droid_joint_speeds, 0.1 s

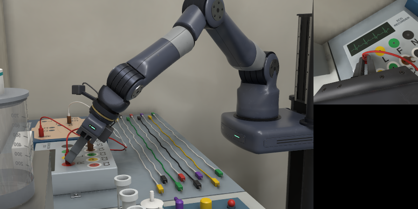R joints -32 64 50 -39 45 70, 708 292 936, 59 -16 -79, -26 -97 0, 11. Torso joints 539. Base. Camera 718 1205 1237, -23 -95 -20, -97 24 -2

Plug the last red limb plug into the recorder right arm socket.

[0.00, 0.02, -0.01, 0.00, -0.01, 0.00, 0.77, 0.001, 0.000, 0.000, 0.00]
